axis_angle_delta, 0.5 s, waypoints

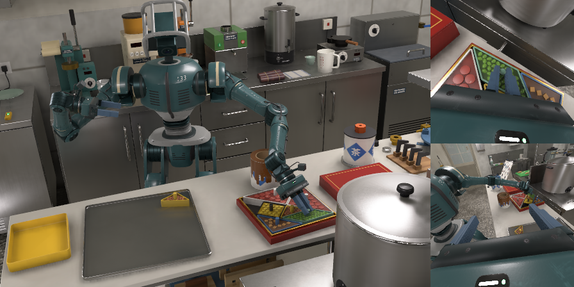R 431 -154 385, -13 96 -24, 98 16 10, 110. L 649 535 61, 55 50 -66, 67 -74 0, 13. Base. Camera 2067 320 1008, -90 -6 -43, -4 100 -6

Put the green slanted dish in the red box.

right position: 0.0 0.0 0.0
left position: 0.0 -0.1 -0.5; rotation: -0.80 -0.57 -0.21 0.1; gripper: 2.4
